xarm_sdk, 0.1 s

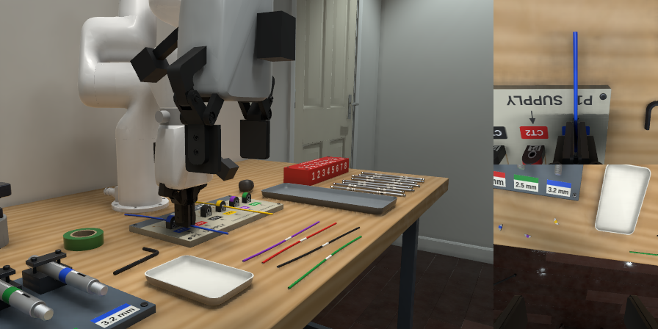R 500 -38 987, 0 0 -100, 0 100 0, 89. L 276 197 846, 1 0 -100, -14 -99 0, 3. Camera 686 -372 1033, -45 88 -15, 89 45 0
right.set_servo_cartesian([500.0, -37.5, 987.1, -180.0, 0.0, -180.0])
right.set_gripper_position(850)
left.set_servo_cartesian([276.2, 197.3, 846.3, 179.9, -0.3, -8.1])
left.set_gripper_position(32)

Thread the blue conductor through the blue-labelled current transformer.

right.set_servo_cartesian([500.0, -37.4, 987.1, -180.0, 0.0, -180.0])
left.set_servo_cartesian([273.9, 197.3, 846.3, 180.3, -0.2, -8.2])
left.set_gripper_position(138)
